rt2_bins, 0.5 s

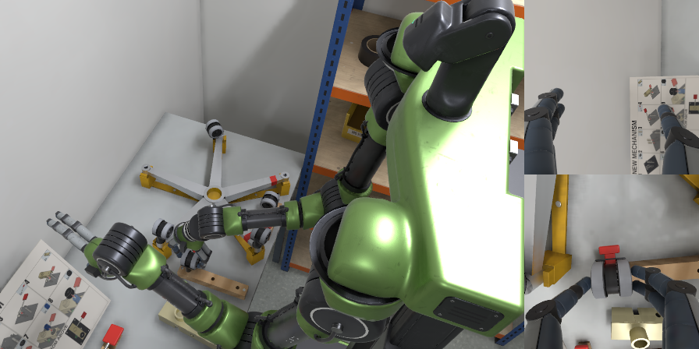R 493 -58 75, 0 4 -100, -100 0 0, 53, tips 0 -35 145, 12 34 146, -12 35 146. L 643 172 430, 87 -23 -43, -42 11 -90, 126, tips 0 75 145, 12 -74 147, -12 -74 147. Base. Camera 141 557 1371, 16 -60 -78, -94 -33 7

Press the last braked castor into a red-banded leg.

0 128 128 128 128 128 128 197 128 138 126 128 120 127 128 121 127 128 128 128 128 128 128 0 128 128 128 128 128 128 128 128 128 128 128 128
